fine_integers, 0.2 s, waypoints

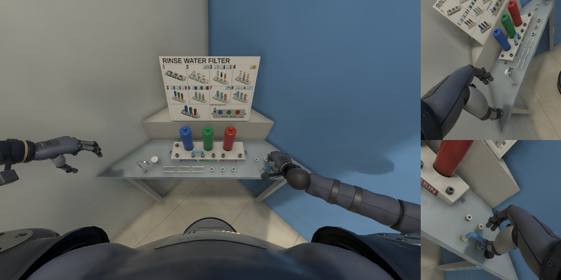R 425 -307 94, 18 -13 -98, 98 4 17, 27, tips 15 25 125, 23 68 125, 6 68 126, -9 40 66, -22 39 60. L 347 442 283, 1 0 -100, -79 62 0, 68, tips 15 -5 124, 24 -89 126, 6 -88 125, -10 -40 66, -22 -39 60. Base. Head 0 55. Camera 122 -1 736, 57 0 -82, 0 -100 0
42483,-30745,9355,20408,20920,450,2744,1509,2542,12470,2336,6793,12531,638,6778,12585,-948,4035,6563,-2167,3908,5998,34651,44183,28287,-13697,28200,-8,6831,1510,-509,12448,2380,-8854,12562,586,-8825,12497,-955,-3986,6567,-2157,-3922,5954,0,0,0,-5,9599

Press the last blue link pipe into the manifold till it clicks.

42599,-31076,8191,20398,20895,451,2746,1523,2538,12468,2334,6799,12529,634,6693,12579,-948,4038,6541,-2154,3911,5950,34747,44237,28250,-13699,28204,-10,6919,1507,-509,12447,2449,-8845,12552,587,-8879,12499,-967,-3924,6440,-2121,-3915,5868,-5,-1,-8,1,9597
